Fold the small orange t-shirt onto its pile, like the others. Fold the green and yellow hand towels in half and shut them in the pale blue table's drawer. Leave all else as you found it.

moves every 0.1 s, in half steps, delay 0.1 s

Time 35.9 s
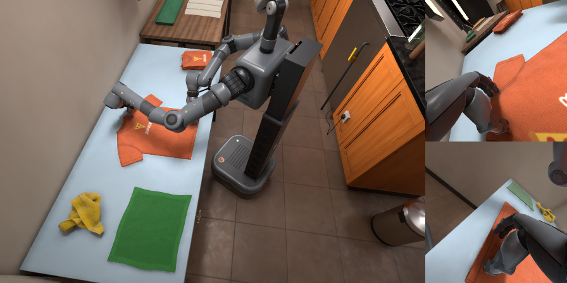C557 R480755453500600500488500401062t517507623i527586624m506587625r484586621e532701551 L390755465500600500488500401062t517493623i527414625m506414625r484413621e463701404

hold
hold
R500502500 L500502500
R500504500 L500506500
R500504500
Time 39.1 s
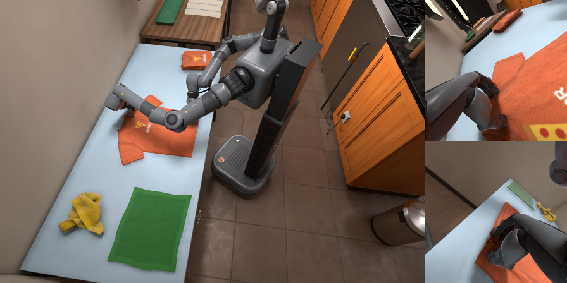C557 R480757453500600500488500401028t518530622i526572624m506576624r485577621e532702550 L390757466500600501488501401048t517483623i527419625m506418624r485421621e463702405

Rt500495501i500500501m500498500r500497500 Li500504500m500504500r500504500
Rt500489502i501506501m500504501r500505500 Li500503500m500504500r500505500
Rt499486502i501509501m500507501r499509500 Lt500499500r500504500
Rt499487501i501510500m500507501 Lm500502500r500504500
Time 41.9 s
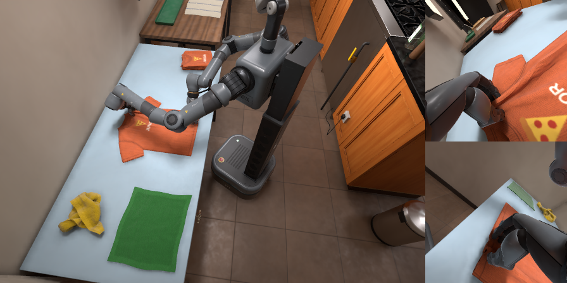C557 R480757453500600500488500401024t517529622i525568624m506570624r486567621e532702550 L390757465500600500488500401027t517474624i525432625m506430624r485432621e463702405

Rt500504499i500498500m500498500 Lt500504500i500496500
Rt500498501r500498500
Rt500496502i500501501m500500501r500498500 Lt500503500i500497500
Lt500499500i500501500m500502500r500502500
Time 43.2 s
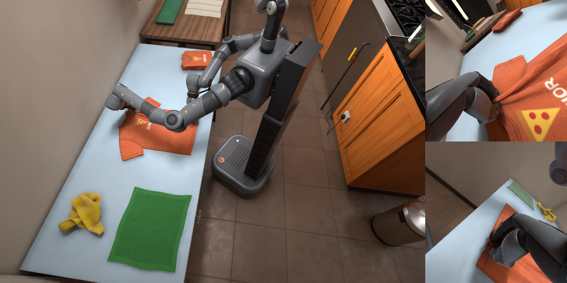C557 R480757453500600500488500401009t518537621i525561623m506564624r486562621e532702550 L390758465500600500488500401004t518458619i525440623m506437623r486437621e463702405

Rt502514494i499491497m500495498r500498500 Lt501488495i499509497m500505499r500502500
Rt502514495i499490497m500495499r500497500 Lt502487495i499510497m500505499r500502500
R500502500 Lt502486495i499511497m500506499r500503500
Rt502514494i499489497m500495499r500498500 Lt502485494
Rt502515493i499488496m500494498r500498500 Li499512496m500506498r500502500
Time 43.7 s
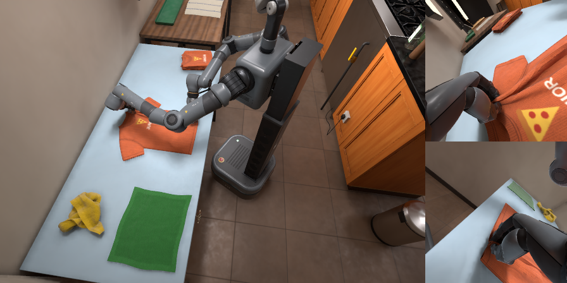C557 R480757453500600500488500401000t518543620i525559624m506560623r486558621e532702550 L390757465500600500488500401002t518458620i525440624m506439624r486442621e463702405

Rt502516493r500498500 Lt502484493i499513496m500507498r500502500
Ri499487496m500494498r500498500 Lt502483493
Rm500494498 Lr500502500
Rt502517493i499487495m500493498r500499500 Lt502482492i499513495m500507497r500502500
Ri499487495r500498500 Li499514495
hold
Rt502518492i499486495m500493497
Lt502481492
Rm500492497
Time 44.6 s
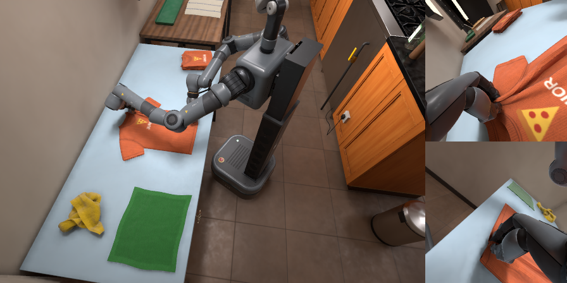C557 R480757453500600500488500401000t517543621i525558624m506559624r487554621e532702550 L390757465500600500488500401001t518458621i525440624m506440624r487444621e463702405

Rr500499500 Lr500501500
L500502500i499515494m500508497
R501496502t503519491i499485494 L498494501
R501488502 L498486501
R501482502 L498480501t502481491
R501480502 L501476502r500501500
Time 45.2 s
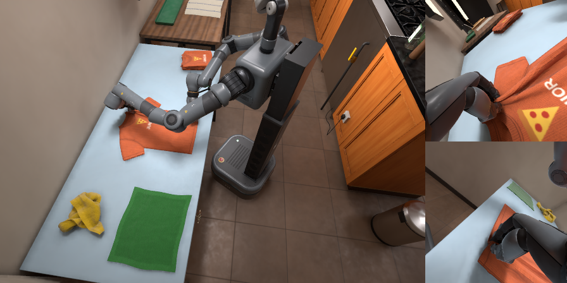C557 R480755453500600500488500401000t517543621i525558624m506559624r487554621e532701551 L390755465500600500488500401001t518458621i525440624m506440624r487445621e463701404

R500478500 L501476502
R501478502 L501476502
R502472506e497482510 L500470506
R503462512 L501464513
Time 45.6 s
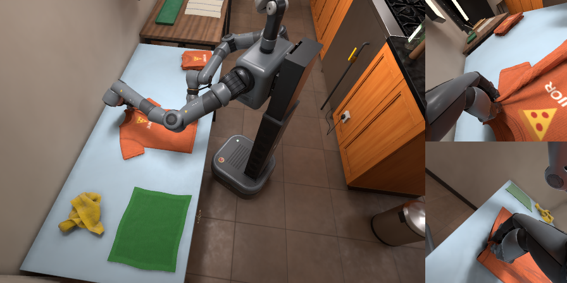C557 R480750454500600500488500401000t517543621i525558624m506559624r487554621e531699552 L390749466500600500488500401001t518458621i525440624m506440624r487446621e463699403

R502458514 L502460514
R503458514 L502458514
R502460514 L502458514
R502460514 L502460514e493480499
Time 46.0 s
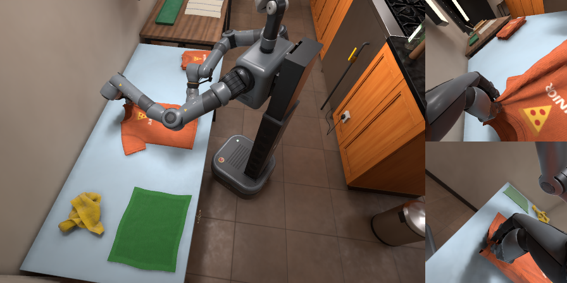C557 R481739458500600500488500401000t517543621i525558624m506559624r487554621e531695556 L390739470500600500488500401001t518458621i525440624m506440624r487446621e461697404

R502460516 L502460514
R503458514 L502458514
R502458514 L504458516
R501462513 L502460514
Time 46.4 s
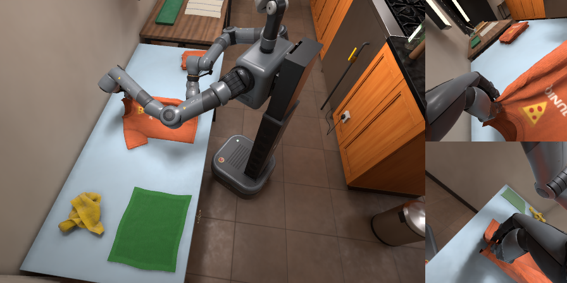C557 R481731460500600500488500401000t517543621i525558624m506559624r487554621e532691559 L390731473500600500488500401001t518458621i525440624m506440624r487446621e460693404

R503478507 L501476508
hold
R500500500
hold
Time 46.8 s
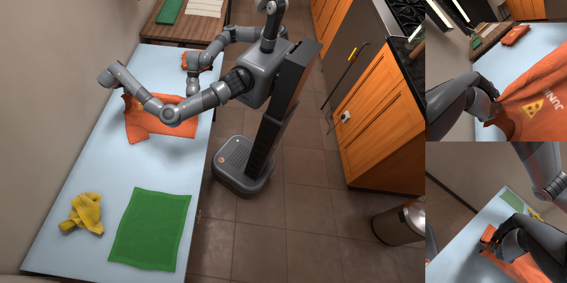C557 R481729461500600500488500401000t517543621i525558624m506559624r487554621e532690559 L391728474500600500488500401001t518458621i525440624m506440624r487446621e459692405

hold
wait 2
R501496502 L501496502
R502480514 L501480513
R502462527 L502462527
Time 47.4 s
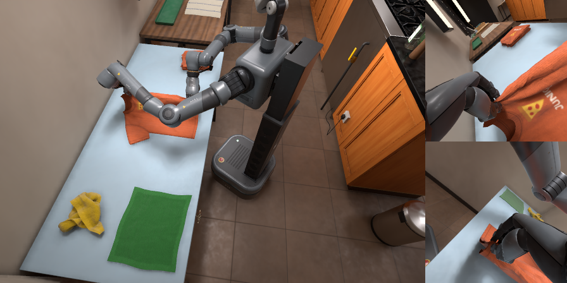C557 R481727462500600500488500401000t517543621i525558624m506559624r487554621e532689560 L391726474500600500488500401001t518458621i525440624m506440624r487446621e459691405

R505454533 L504454535
R503454533 L504454535
R503454533 L502454532
R502454532 L502454532
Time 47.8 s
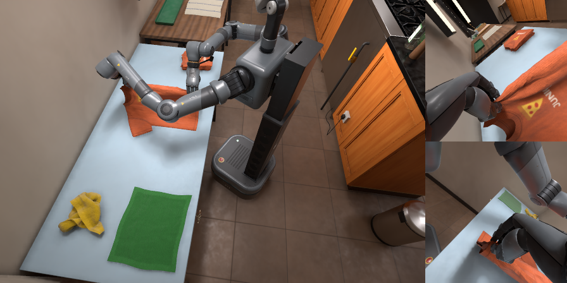C557 R482717470499600500488500401000t517543621i525558624m506559624r487554621e535686565 L391716482500600500488500401001t518458621i525440624m506440624r487446621e456688410

R502456532 L502456532
R505456533 L502454532
R503456533 L502454532
R502454532 L503454533
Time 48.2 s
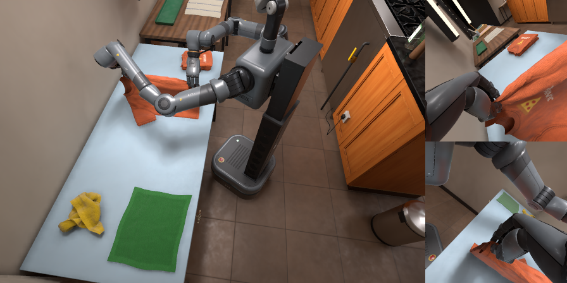C557 R483707477500600500488500401000t517543621i525558624m506559624r487554621e537682569 L392706489500600500488500401001t518458621i525440624m506440624r487446621e454685416

R502454532e508474514 L503454533
R502454532 L502454532
R503454533 L502454532
R505456533 L503456533
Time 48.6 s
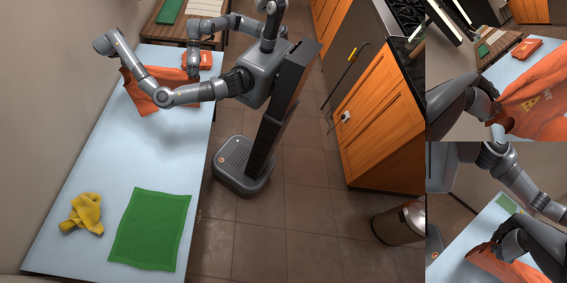C557 R483697484500600500488500401000t517543621i525558624m506559624r487554621e539677572 L392696496500600500488500401001t518458621i525440624m506440624r487446621e452680423

R503460533 L504460535
R504466535 L504466535
R504468537 L504468535
R505468535 L506468536
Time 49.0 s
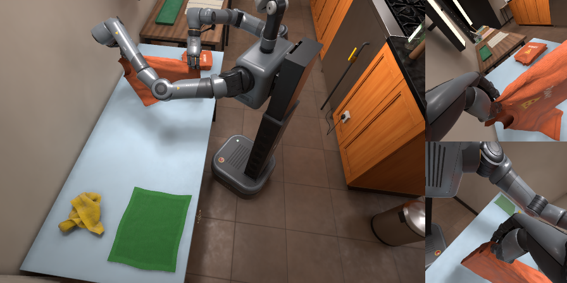C557 R484689492500600500488500401000t517543621i525558624m506559624r487554621e542675575 L393689504500600500488500401001t518458621i525440624m506440624r487446621e450676430

R506468536 L505466535
R505468535 L505466535
R504468535 L504468535
R504468537 L504470537
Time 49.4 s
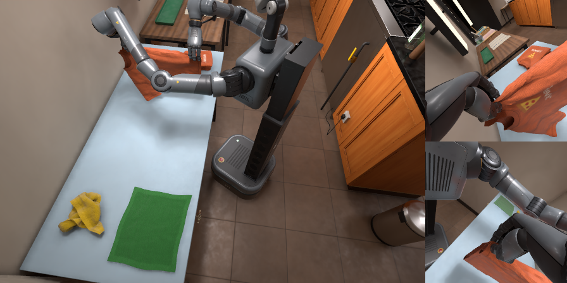C557 R485682499500600500488500401000t517543621i525558624m506559624r487554621e545672577 L394681512500600500488500401001t518458621i525440624m506440624r487446621e450670438

R504468537 L504468537
R505472535 L504470535
R505480533 L504478531
R505488528 L505488528
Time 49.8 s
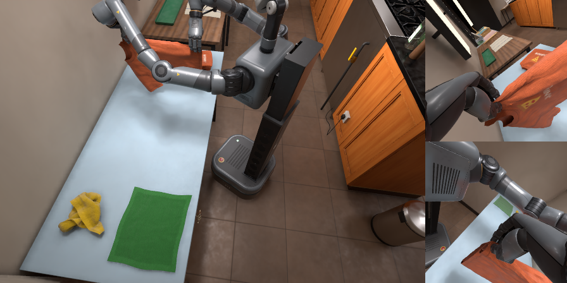C557 R486676507500600500488500401000t517543621i525558624m506559624r487554621e548670580 L395675519500600500488500401001t518458621i525440624m506440624r487446621e451665446

R504494526 L503494529
R502496527 L502494527
R503494529 L503494529
R505492528 L503492529
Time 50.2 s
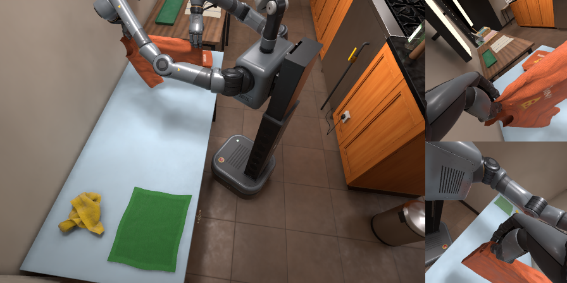C557 R487675513500600500488500401000t517543621i525558624m506559624r487554621e550671581 L395674526500600500488500401001t518458621i525440624m506440624r487446621e453662452

R505494528e515494509 L505492528
R504494526e515494509 L503494524
R502496514 L502496514
hold
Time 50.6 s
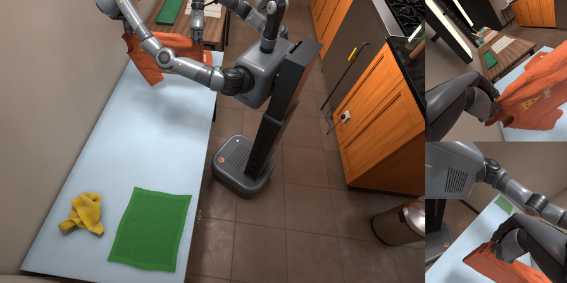C557 R487673519500600500488500401000t517543621i525558624m506559624r487554621e553670583 L396673531500600500488500401001t518458621i525440624m506440624r487446621e455658457

hold
L499500498
R502500499
hold
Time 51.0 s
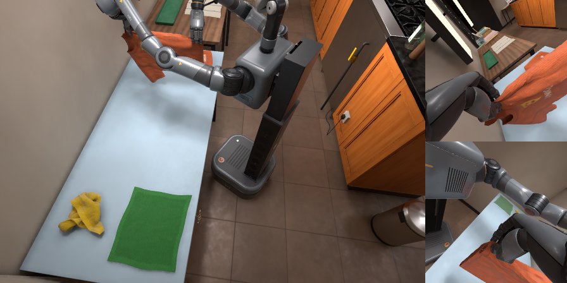C557 R487674518500600500488500401000t517543621i525558624m506559624r487554621e553670583 L396673531500600500488500401001t518458621i525440624m506440624r487446621e455658457

hold
hold
hold
hold
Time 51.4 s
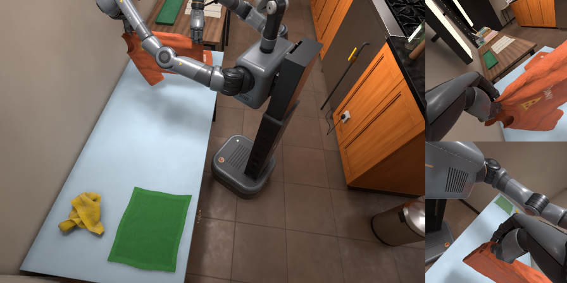C557 R487674519500600500488500401000t517543621i525558624m506559624r487554621e553670583 L396673531500600500488500401001t518458621i525440624m506440624r487446621e455658457

hold
hold
hold
hold
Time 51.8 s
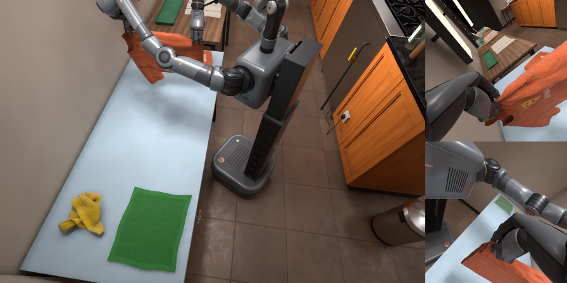C557 R487674519500600500488500401000t517543621i525558624m506559624r487554621e553670583 L396673531500600500488500401001t518458621i525440624m506440624r487446621e455658457

hold
hold
hold
hold
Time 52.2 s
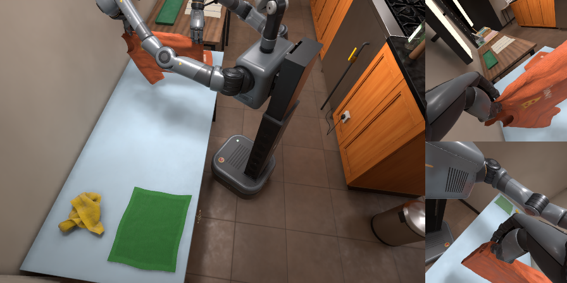C557 R487674519500600500488500401000t517543621i525558624m506559624r487554621e553670583 L396673531500600500488500401001t518458621i525440624m506440624r487446621e455658457

hold
hold
hold
hold
hold
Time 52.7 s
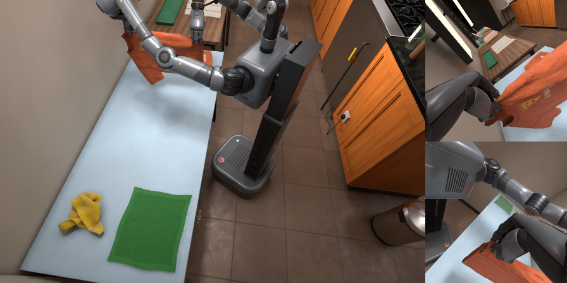C557 R487674519500600500488500401000t517543621i525558624m506559624r487554621e553670583 L396673531500600500488500401001t518458621i525440624m506440624r487446621e455658457

hold
hold
hold
R500508496 L500508496
R500516489 L500518489
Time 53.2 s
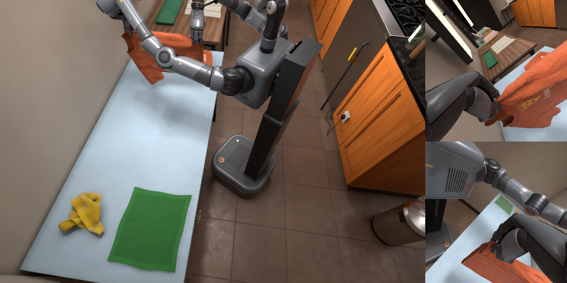C557 R487674519500600500488500401000t517543621i525558624m506559624r487554621e553670583 L396673531500600500488500401001t518458621i525440624m506440624r487446621e454659457

R499522487 L499522487
R499522487 L497522488
R500520489 L497520488
R499520487 L500520489
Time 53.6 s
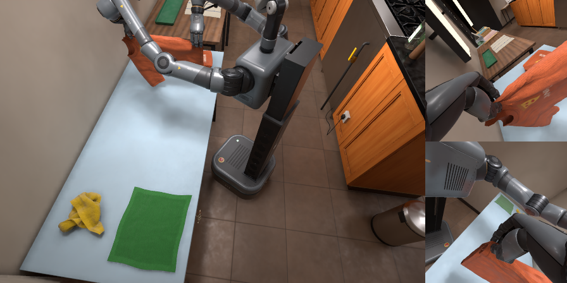C557 R487678516500600500488500401000t517543621i525558624m506559624r487554621e553673583 L396678528500600500488500401001t518458621i525440624m506440624r487446621e453664452

R500522483 L500520485
R497522477 L497520477
R497522476 L496522474e494518468
R498522475 L498524475e492514469
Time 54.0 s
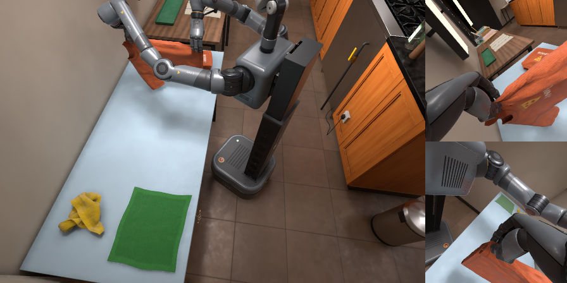C557 R486683512500600500488500401000t517543621i525558624m506559624r487554621e551675582 L395683524500600500488500401001t518458621i525440624m506440624r487446621e451669447

R499522477 L498522475
R497522477 L499520477
R499522477 L497522477
R499522477 L497522476
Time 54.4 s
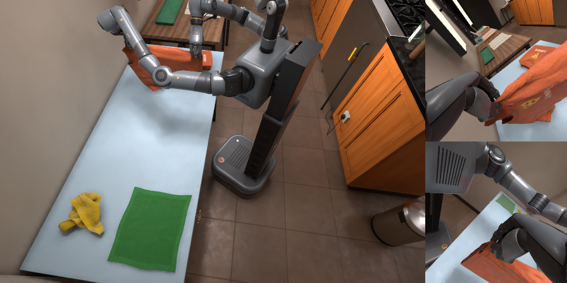C557 R486688507500600500488500401000t517543621i525558624m506559624r487554621e550677580 L395688519500600500488500401001t518458621i525440624m506440624r487446621e451673440

R498522475 L497522477
R497522476 L499522477
R497522477 L498522475
R499522477 L497522476
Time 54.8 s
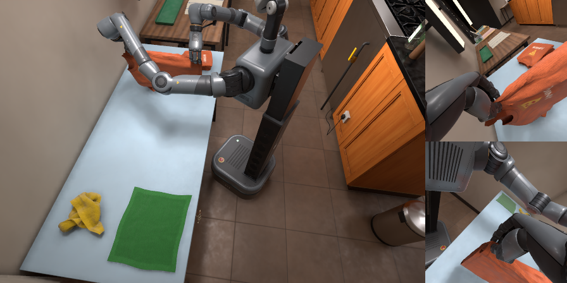C557 R485693502500600500488500401000t517543621i525558624m506559624r487554621e548679579 L394693514500600500488500401001t518458621i525440624m506440624r487446621e450677435

R498522475 L497522477
R497522477 L499522477
R499522477 L499522477
R498522475e494500496 L497522476
